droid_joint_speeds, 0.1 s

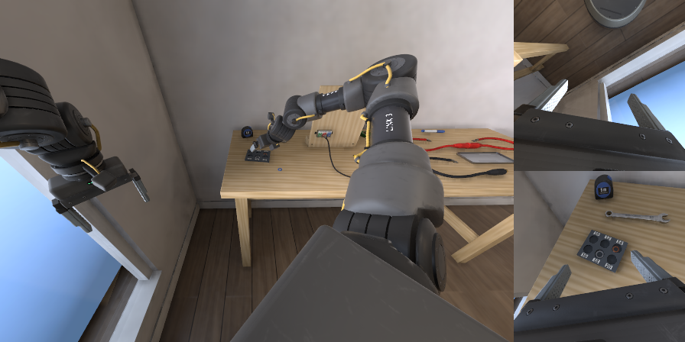R joints -35 117 14 106 -34 -22 -45, 576 -590 111, 66 -26 -71, -30 -95 7, 110. L joints 137 -12 -136 84 -35 50 -167, 527 -19 192, 0 0 -100, 0 100 0, 110. Torso joints 661. Camera 110 -62 519, 54 -56 -62, -72 -70 0

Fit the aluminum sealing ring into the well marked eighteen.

done
